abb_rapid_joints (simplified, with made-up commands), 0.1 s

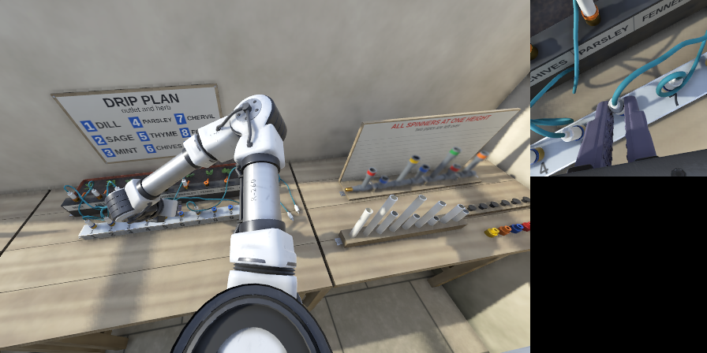R joints 14 109 -113 120 -113 79 -54, 680 234 94, 53 -15 -84, -27 -96 0, 12. Torso joints 664. Base. Head -9 46. Camera 249 -12 656, 68 -11 -72, -15 -99 0
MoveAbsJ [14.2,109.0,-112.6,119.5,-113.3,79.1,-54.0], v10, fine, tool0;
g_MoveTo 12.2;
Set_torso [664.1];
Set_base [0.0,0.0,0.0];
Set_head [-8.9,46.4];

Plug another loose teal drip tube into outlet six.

MoveAbsJ [13.9,108.4,-113.7,119.8,-115.2,78.6,-53.6], v80, fine, tool0;
g_MoveTo 0.2;
Set_base [0.0,-0.2,0.0];
